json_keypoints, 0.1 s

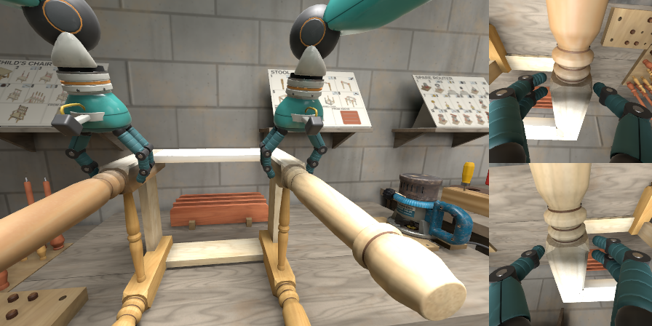R 570 -136 1008, 33 2 -94, -2 100 1, 70, tips 0 -47 146, 12 40 147, -12 40 146. L 560 203 1007, 33 1 -94, -2 100 0, 68, tips 0 42 145, 12 -42 147, -12 -42 146. Base. Head -5 10. Camera 201 -8 1086, 98 -9 -17, -9 -100 0
{"right": {"points": [530.6, -138.1, 1120.8, 571.3, -181.2, 1007.1, 569.3, -91.0, 1008.0], "thumb": [0.0, -47.4, 145.6], "index": [11.5, 39.9, 147.0], "middle": [-11.5, 39.9, 146.4]}, "left": {"points": [520.8, 202.5, 1120.1, 559.2, 247.2, 1006.8, 561.0, 159.6, 1006.7], "thumb": [0.0, 42.5, 145.0], "index": [11.5, -42.3, 146.7], "middle": [-11.5, -42.2, 146.2]}, "base": [0.0, 0.0, 0.000], "head": [-0.088, 0.173]}

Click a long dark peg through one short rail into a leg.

{"right": {"points": [526.4, -138.7, 1133.8, 567.2, -183.1, 1020.1, 565.2, -90.4, 1021.0], "thumb": [0.0, -45.6, 145.6], "index": [11.5, 44.4, 146.6], "middle": [-11.5, 44.4, 146.1]}, "left": {"points": [516.5, 201.8, 1133.0, 555.1, 248.9, 1019.8, 557.0, 156.6, 1019.7], "thumb": [0.0, 44.6, 144.9], "index": [11.5, -44.5, 146.5], "middle": [-11.5, -44.5, 146.1]}, "base": [0.1, -0.1, 0.000], "head": [-0.086, 0.174]}
